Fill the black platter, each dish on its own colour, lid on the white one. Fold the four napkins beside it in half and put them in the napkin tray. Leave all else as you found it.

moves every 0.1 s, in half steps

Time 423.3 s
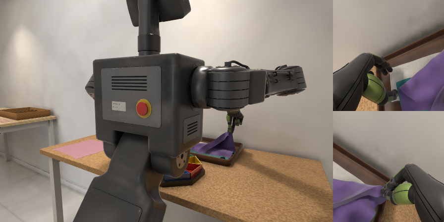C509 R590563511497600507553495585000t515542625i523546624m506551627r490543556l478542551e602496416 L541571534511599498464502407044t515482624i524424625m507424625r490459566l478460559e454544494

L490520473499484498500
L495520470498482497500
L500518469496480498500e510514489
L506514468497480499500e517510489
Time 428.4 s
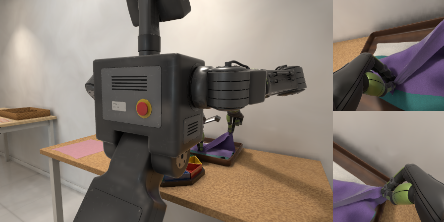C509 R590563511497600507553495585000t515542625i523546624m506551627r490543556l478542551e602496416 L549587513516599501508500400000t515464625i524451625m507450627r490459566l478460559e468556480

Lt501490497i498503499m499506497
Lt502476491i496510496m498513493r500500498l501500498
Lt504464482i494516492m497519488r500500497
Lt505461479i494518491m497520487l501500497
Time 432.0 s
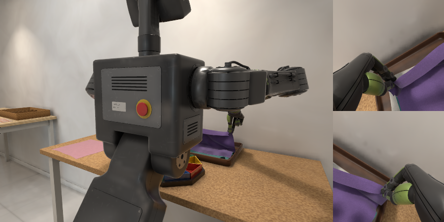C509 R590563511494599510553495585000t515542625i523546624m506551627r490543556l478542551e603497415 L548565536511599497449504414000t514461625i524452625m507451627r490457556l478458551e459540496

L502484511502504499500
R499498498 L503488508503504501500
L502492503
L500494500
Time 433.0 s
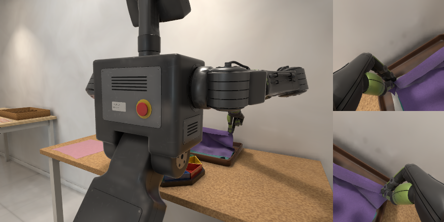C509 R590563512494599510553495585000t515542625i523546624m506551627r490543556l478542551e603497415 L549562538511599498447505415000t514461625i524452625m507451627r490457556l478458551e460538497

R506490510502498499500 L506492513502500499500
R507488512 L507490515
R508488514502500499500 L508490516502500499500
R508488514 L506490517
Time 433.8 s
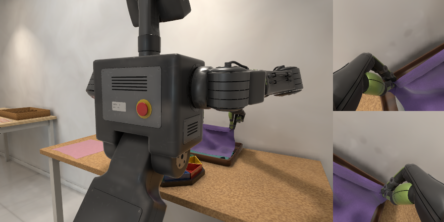C509 R594559518495599511552493585000t515542625i523546624m506551627r490543556l478542551e601497418 L552559545512599500448506415000t514461625i524452625m507451627r490457556l478458551e464534498

L499494503502500499500
L499496498
hold
L499498498
hold
R499504498 L499504498
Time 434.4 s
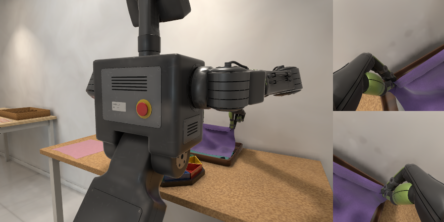C509 R594559518495599511552493585000t515542625i523546624m506551627r490543556l478542551e600497418 L553559546512599500447507415000t514461625i524452625m507451627r490457556l478458551e464534498

R499510498 L500510500
R499516498 L500516500e502500499
R499520498 L500518500
R499524498 L498522501
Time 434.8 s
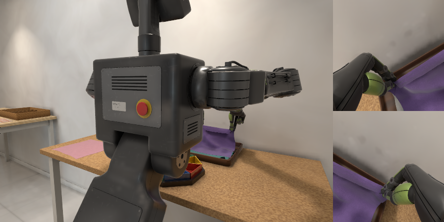C509 R595563518495599511552493585000t515542625i523546624m506551627r490543556l478542551e600499419 L553562546512599501447507415000t514461625i524452625m507451627r490457556l478458551e464534497

R497526495 L496526498501500502500
R494522490 L494520490
R489518483 L489516483
R486512478502500499500 L485510479
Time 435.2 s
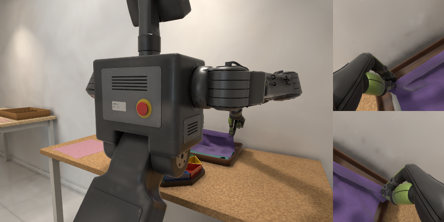C509 R593568517495599511552493585000t515542625i523546624m506551627r490543556l478542551e601501418 L552568545512599501447507415000t514461625i524452625m507451627r490457556l478458551e463537496

R484506474 L484508477
R483504476 L485504476
R485504476 L483506476
R484506474 L483506476
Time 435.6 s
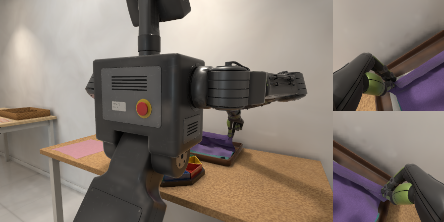C509 R590570512496599512553492585000t515542625i523546624m506551627r490543556l478542551e603501415 L549570540512599501447507415000t514461625i524452625m507451627r490457556l478458551e458541496

R484506474 L485506476
R484508474 L484506477
R485508476 L484506477
R484508477 L485508476
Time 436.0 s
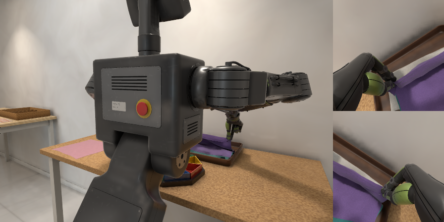C509 R587572507496599512552492585000t515542625i523546624m506551627r490543556l478542551e605502413 L545571535512599501448507415000t514461625i524452625m507451627r490457556l478458551e454543495

R484508474 L485508476
R484510474 L484508477
R485510476e502500496 L484508477
R485510476 L485508479
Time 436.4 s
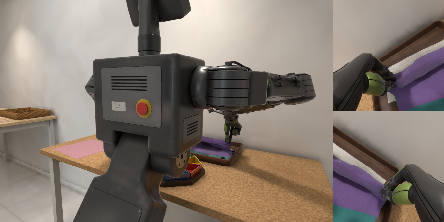C509 R584574502496599512552492585000t515542625i523546624m506551627r490543556l478542551e606503411 L543573531512599501448507415000t514461625i524452625m507451627r490457556l478458551e450546493

R484508477 L485510479
R486510478 L487510480
R489508483 L488508481
R492506486 L492504486
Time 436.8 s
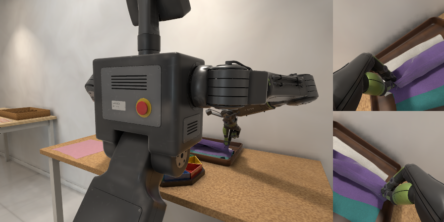C509 R581576498496599512552492585000t515542625i523546624m506551627r490543556l478542551e607504409 L540576526512599501447507415000t514461625i524452625m507451627r490457556l478458551e447548492

R493504488 L492502491
L494502494
hold
hold
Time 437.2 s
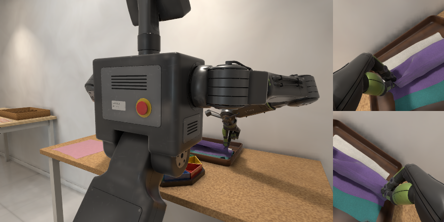C509 R580577496496599511552493585000t515542625i523546624m506551627r490543556l478542551e607504408 L539577525511599501447507415000t514461625i524452625m507451627r490457556l478458551e446548491

hold
R501494502 L502492503
R504488507 L504488507e506490510
R507484512499500498500 L506484510
R509480515 L508482514
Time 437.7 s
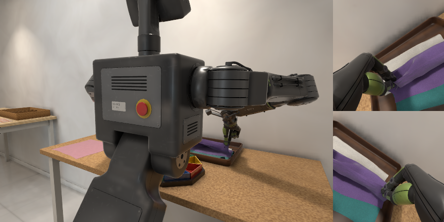C509 R581576498496599511552493585000t515542625i523546624m506551627r490543556l478542551e607504409 L540575527511599501448507415000t514461625i524452625m507451627r490457556l478458551e447547493

R511476517 L511478514
R511478517 L512478516
R512478519 L512476516499502498500
R512476519 L511478517
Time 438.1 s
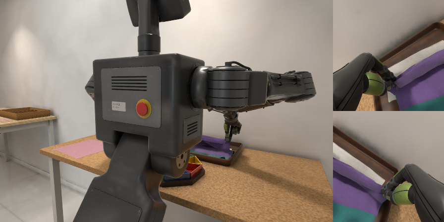C509 R584571502496599511552493585000t515542625i523546624m506551627r490543556l478542551e606501411 L543571530512599501447507415000t514461625i524452625m507451627r490457556l478458551e451544494

R512476519 L511476517
R512476519 L511478517
R512478519 L511476517
R513478518 L512478516
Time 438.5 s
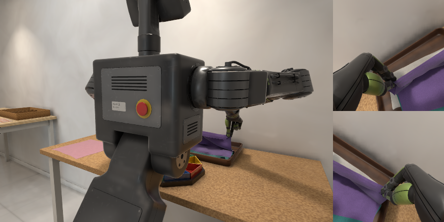C509 R587567507496599511552493585000t515542625i523546624m506551627r490543556l478542551e605499412 L545566535512599500447507416000t514461625i524452625m507451627r490457556l478458551e454541496

R513478518500500500500 L511480517
R513480520 L512480519
R511482521 L513482520
R514484522 L513484520
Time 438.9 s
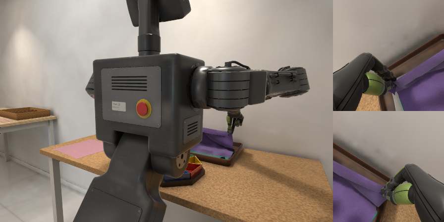C509 R590563511496599511552493585000t515542625i523546624m506551627r490543556l478542551e603498415 L548563539512599500447507416000t514461625i524452625m507451627r490457556l478458551e458538497

R515486524 L513488520
R514488522 L514486522
R514490522 L514490522
R514492522 L514492522
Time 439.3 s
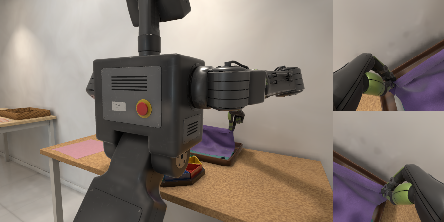C509 R593561517496599511553493585000t515542625i523546624m506551627r490543556l478542551e601497418 L551561544512599500447506416000t514461625i524452625m507451627r490457556l478458551e463535497

R512504519 L511504517
R508518514502500499500 L506516513502500499500
R504526510 L504524507
R503528505 L502526503502500499500
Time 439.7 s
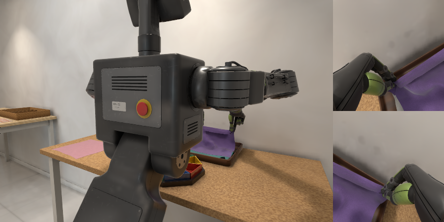C509 R595564520496599511552493585000t515542625i523546624m506551627r490543556l478542551e599500421 L553564547512599500447507416000t514461625i524452625m507451627r490457556l478458551e465535497

R499528498502500499500 L499526498
R496528493 L495526491502500499500
R492522486502500499500 L491520485
R486518478 L486516481
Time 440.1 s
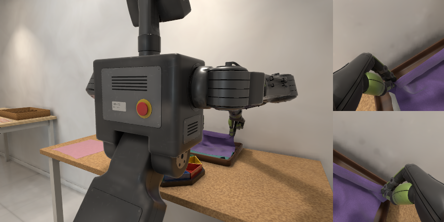C509 R595570520497599512552492585000t515542625i523546624m506551627r490543556l478542551e599503420 L553570546513599501447508416000t514461625i524452625m507451627r490457556l478458551e464538496

R484514474 L484516477e480512498
R484514474 L484516477
R485514476 L485514476
R485514476 L486514478
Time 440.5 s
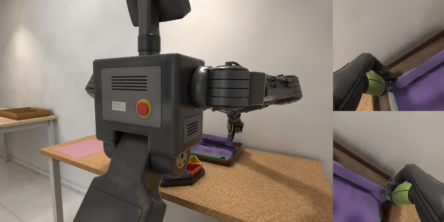C509 R592574515497599512552491585000t515542625i523546624m506551627r490543556l478542551e601504418 L550573542513599502447508416000t514461625i524452625m507451627r490457556l478458551e459541495

R485514476 L486514478
R484516474 L486512478
R484514474498500501500e505502492 L484514477498500501500
R485514476e502500499 L484514477
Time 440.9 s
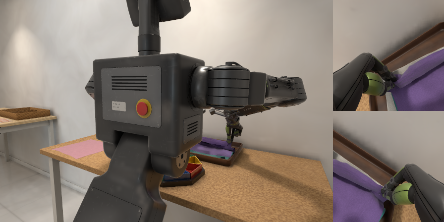C509 R589577510496599512552492585000t515542625i523546624m506551627r490543556l478542551e603505415 L547576538513599501447508416000t514461625i524452625m507451627r490457556l478458551e455544494

R487510480e502502499 L487512480
R487512480498500501500e502508496 L488510481
R489506483 L492504486
R493504488 L493506488498500501500
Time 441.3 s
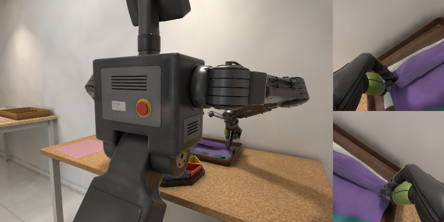C509 R586580506496599511552493585000t515542625i523546624m506551627r490543556l478542551e604506414 L545579534512599501447507416000t514461625i524452625m507451627r490457556l478458551e452547493

R497502492
hold
R499498498
hold
hold
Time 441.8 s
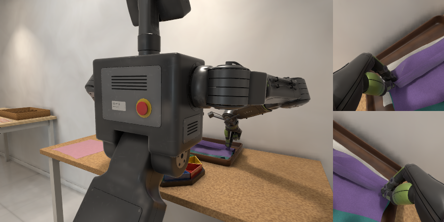C509 R586581505496599511552493585000t515542625i523546624m506551627r490543556l478542551e604506414 L544580533512599500447506415000t514461625i524452625m507451627r490457556l478458551e452547492

R496498493 L496498493
R493498488 L493498488
R492498486 L490498487
R492498486t505536480i495486493m497479487 L492498486t506462480m497519487
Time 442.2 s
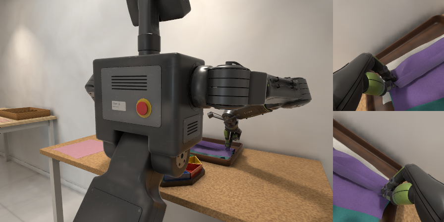C509 R585581504496599511552493585000t515542625i523546624m506551627r490543556l478542551e604506413 L544580532512599500447507415000t514461625i524452625m507451627r490457556l478458551e451547492

R493498488t503526487i498494497m499487491r500499502l500499501 L493498488t504472487i496509495m498511491r500501502l500501501
R494498490t501503497i500508501m500504497r500498506l501499503 L494498490t502494496i499494500m500494498r500502506l501501503
R496498490t500487499i502519502m501516499l501497506 L492498491t501510500i500484501m500485499l501503506
R494498490t500483501i501515501m503515499l501498507 L492498491t501514500i501484501m500485499l501502507
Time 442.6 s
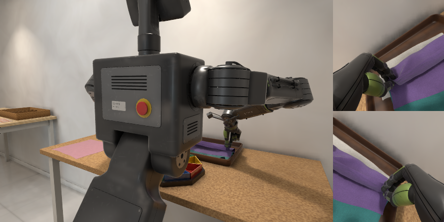C509 R584581502496599511552493585000t515541623i524554625m505557625r490541561l479540554e605506412 L542580529512599500447506415000t515460623i524445625m506444625r490459561l479460554e449548492

R494498490t500484501i500512500m501512500r500500502 L495496491t500515501i499486500m500488500r500500502
R494498490t500494501m500503500r500500502 L495498491t500506500i499494499m500495500r500500502
R494498490t500499500r500500502 L494498490i499499500m500499501r500500502l500500501
R492498491r500500502l500500501 L494498490r500500502
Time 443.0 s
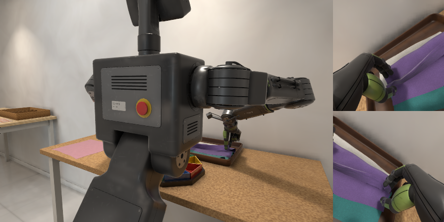C509 R582581500496599511552493585025t515527624i524566625m506567625r490541564l479539559e606506411 L541580528512599500447506415026t515473624i523433625m506433625r490460564l479461559e448549491

R495496491m500499500r500500502 L494498490m500501500r500500502
R495496491 L495498491r500500502
Rr500500501 L496498493
R498498497
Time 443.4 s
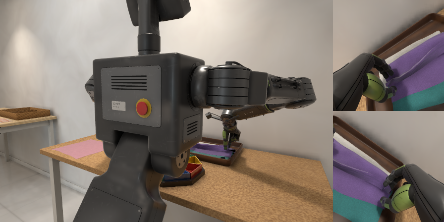C509 R581581498496599511552493585024t515527624i524566625m506567625r490540565l478539560e606506410 L540580526512599500447506415025t515473624i523434626m506433625r490460566l479461559e447549491

hold
hold
R498500497
R497502492
R495504489498502501500
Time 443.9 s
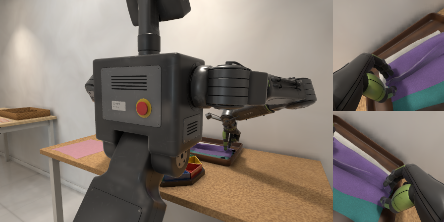C509 R581581498496599511552493585024t515527624i524566625m506567625r490540566l478539560e606507410 L540580526512599500447506415025t515473624i523434626m506433625r490460566l479461559e447549491

R494506487497502502500
R492506486497500502500
R491506485497500502500
R491506485
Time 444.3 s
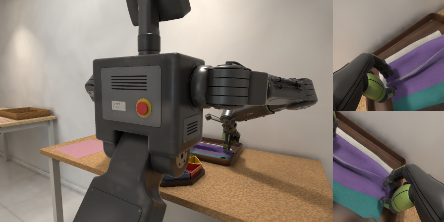C509 R580583495494599508553496585024t515527624i524566625m506567625r490540566l478539560e606507409 L540580526512599500447506415025t515473624i523434626m506433625r490460566l479461559e447549491

R491504485498500501500
R492502484497500502500
R492502484
R492500486497500499500
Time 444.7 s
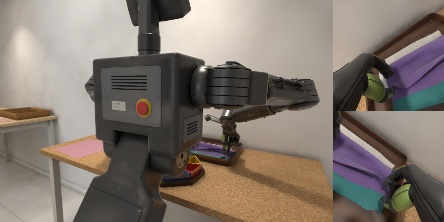C509 R578584492493600506553498585024t515527624i524566625m506567625r490540566l478539560e607507408 L540580526512599500447506415025t515473624i523434626m506433625r490460566l479461559e447549491

R492500486497500499500
R494500490498500501500
R495500491
hold
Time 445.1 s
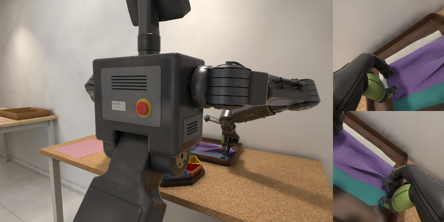C509 R577585490493600505553500585024t515527624i524566625m506567625r490540566l478539560e607508408 L540580526512599500447506415025t515473624i523434626m506433625r490460566l479461559e447549491

hold
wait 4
R505498497
R510500494500498500500
R515500493
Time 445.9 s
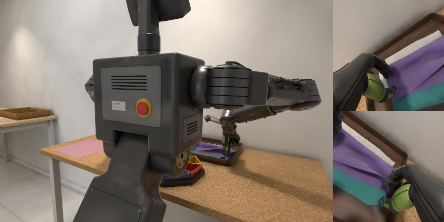C509 R578585489493600505553500585024t515527624i524566625m506567625r490540566l478539560e608508407 L540580526512599500447506415025t515473624i523434626m506433625r490460566l479461559e447549491

R513500494
hold
hold
hold
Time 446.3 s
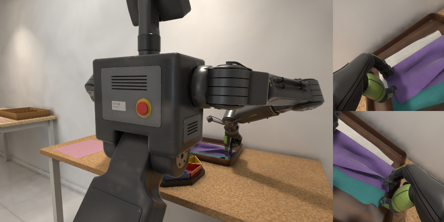C509 R580585489492600505553500585024t515527624i524566625m506567625r490540566l478539560e608507405 L540580526512599500447506415025t515473624i523434626m506433625r490460566l479461559e447549491

hold
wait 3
Rt503501500i500504501
Rt524511499i502523501m500512503r500499504
Rt545531487i502544495m500540503r499504529l500499511
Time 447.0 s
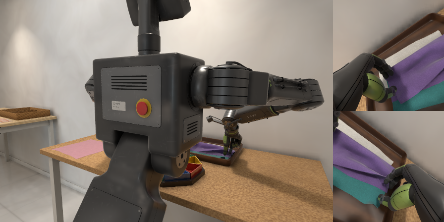C509 R580585489492600505553500585030t531533625i525581627m506574628r490539569l478539560e608507405 L540580526512599500447506415025t515473624i523434626m506433625r490460566l479461559e447549491

Rt547548471i502562478m499569489r495542553l493519539
Rt524557458i500548476m498564479r493595532l484561539
Rt493550460i500526482r494597499l479576515
Rt487529476i500509492r496572476l485559488
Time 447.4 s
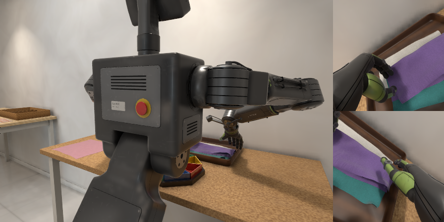C509 R580585489493600505553499585028t563598578i526637603m505645610r483635607l460605600e608507405 L540580526512599500447507415025t515473624i523434626m506433625r490460566l479461559e447549491

R500504500498500501500t492509493i499503498m500507494r500512492l497522488
R499498498t500493506i494483514m499486509l500508493
Rt496479514i491450526m499439517r502457521l502487508
Rt484466513i492422521m501404490r505416501l510445510
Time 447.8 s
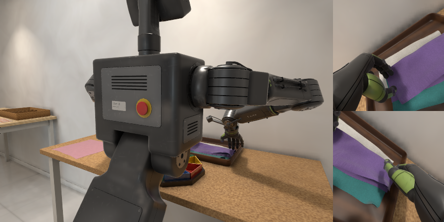C509 R580585489493600505553500585001t555588586i518605624m505604625r484615617l460608597e608507406 L540580526512599500447506415025t515473624i523434626m506433625r490460566l479461559e447549491

Rt471458502i497435508m502420455r506414465l517424483 L499496498
Rt471463493i500459497r505441451l515443460
Rt481476495i499492498m499488476r502484466l510479462
Rt490489495m501499496
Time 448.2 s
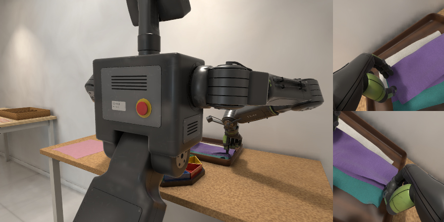C509 R580585489493600504553500585000t524547583i517551625m505544579r490540572l477539563e608507406 L540580526512599500447506415025t515473624i523434626m506433625r490460566l479461559e447549491

Rt496496498i500498500m501499496r500499494l501500495
R498494497t498498498i500498500m501499498r500500495
R497490495i501496499m500500497
R496484493i500498499m500500498l500500499
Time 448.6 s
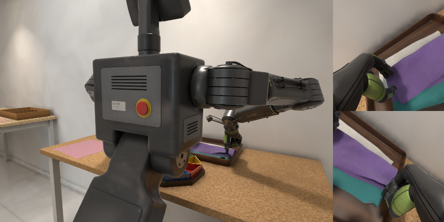C509 R579584488493600504553500585000t521544581i517547624m506544575r490540566l478539560e608507405 L540580526512599500447506415025t515473624i523434626m506433625r490460566l479461559e447549491

R495478491
R494474490
R493474488
R494476490i500502501
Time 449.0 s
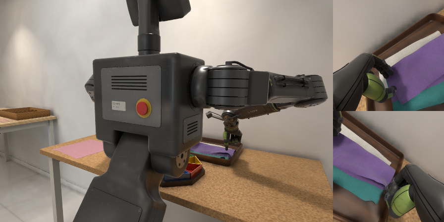C509 R578579486493600504553500585000t521544581i518546624m506543574r490540566l478539559e609504404 L540580526512599500447506415025t515473624i523434626m506433625r490460566l479461559e447549491

R495482491
R495488496
hold
R499498498
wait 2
